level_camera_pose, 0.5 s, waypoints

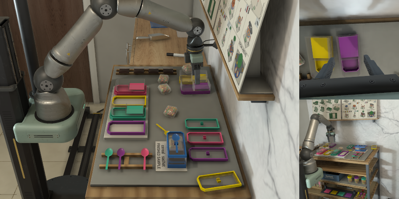R 196 719 1327, 9 100 0, 4 0 -100, 73. Base. Camera 799, 0 53 85, 100 0 0
R549680582509600500504500400073 B500500500

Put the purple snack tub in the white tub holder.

R549690582500600500505500400073
